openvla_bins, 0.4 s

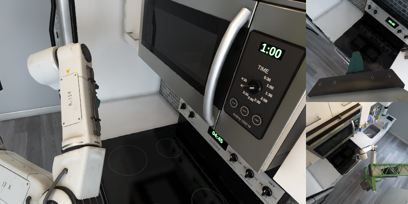R -192 3 704, 26 40 88, 96 2 -29, 0. Camera 1815, 10 -83 -54

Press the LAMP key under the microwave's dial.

188 141 77 166 167 130 0
